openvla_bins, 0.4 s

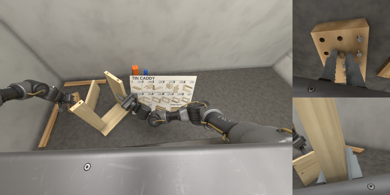R -179 -24 697, -79 -52 33, 62 -67 42, 18. L -555 40 807, -3 29 96, -99 10 -6, 17. Base. Camera 763, 0 -53 -85

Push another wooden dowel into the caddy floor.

128 128 128 128 128 128 0 128 128 128 129 128 128 0 128 128 128
